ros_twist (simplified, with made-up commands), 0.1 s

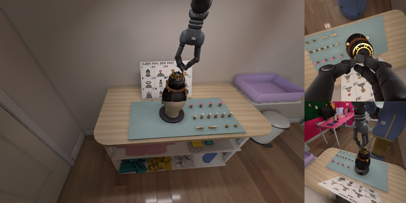R 769 -35 374, -3 7 -100, 8 99 7, 0, tips 0 -9 176, 15 10 178, -15 6 177. Base. Camera 140 13 658, 73 15 -66, 20 -98 0

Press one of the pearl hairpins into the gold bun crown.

twist: {linear: {x: -0.016, y: -0.108, z: 0.045}, angular: {x: -0.03, y: -0.03, z: 0.11}}
gripper: {position: 0.006}
thumb: {thumb_x: 0.000, thumb_y: -0.040, thumb_z: 0.002}
index: {index_x: 0.000, index_y: 0.039, index_z: -0.001}
middle: {middle_x: 0.000, middle_y: 0.052, middle_z: 0.005}
cmd_vel: {linear: {x: 0.000, y: 0.000}, angular: {z: 0.00}}
